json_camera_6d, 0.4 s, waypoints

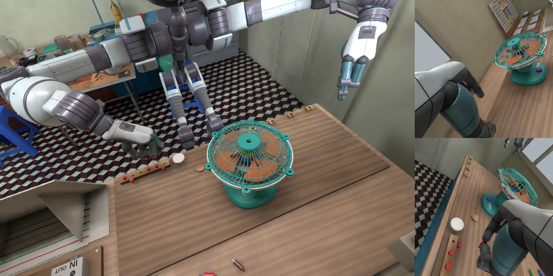R -195 68 691, 15 76 63, 99 -13 -9, 0, tips 24 43 133, 27 70 135, 9 56 78. L 392 -146 600, 6 78 63, 43 -59 69, 38, tips 22 -18 153, 22 -98 155, 9 -54 92. Base. Camera 1454, -13 -67 -73
{"right": {"position": [-0.195, 0.068, 0.691], "rotation": [-0.011, -0.640, 0.769, 0.988, -0.125, -0.090], "gripper": 0.000, "thumb": [0.024, 0.043, 0.133], "index": [0.027, 0.070, 0.135], "middle": [0.009, 0.056, 0.078]}, "left": {"position": [0.392, -0.146, 0.600], "rotation": [-0.901, -0.229, 0.369, 0.431, -0.585, 0.687], "gripper": 0.038, "thumb": [0.022, -0.018, 0.153], "index": [0.022, -0.098, 0.155], "middle": [0.009, -0.054, 0.092]}, "base": [0.000, 0.000, 0.000]}

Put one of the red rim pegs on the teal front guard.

{"right": {"position": [-0.116, 0.056, 0.620], "rotation": [0.462, -0.605, 0.648, 0.883, 0.244, -0.401], "gripper": 0.000, "thumb": [0.025, 0.051, 0.130], "index": [0.028, 0.063, 0.132], "middle": [0.009, 0.056, 0.078]}, "left": {"position": [0.392, -0.147, 0.600], "rotation": [-0.900, -0.229, 0.370, 0.431, -0.585, 0.687], "gripper": 0.038, "thumb": [0.023, -0.019, 0.153], "index": [0.022, -0.098, 0.155], "middle": [0.009, -0.054, 0.093]}, "base": [0.000, 0.000, 0.000]}
